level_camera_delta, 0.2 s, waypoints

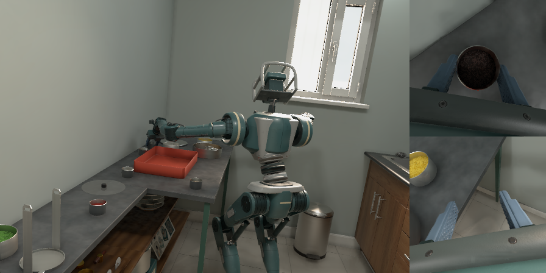R 334 386 2226, -36 64 68, 88 -1 47, 64. L -306 513 2124, -30 81 50, 86 0 51, 60. Base. Camera 545, 2 20 98, 100 -10 0

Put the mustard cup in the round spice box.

R500500500 L500501500500500500492 B500500500
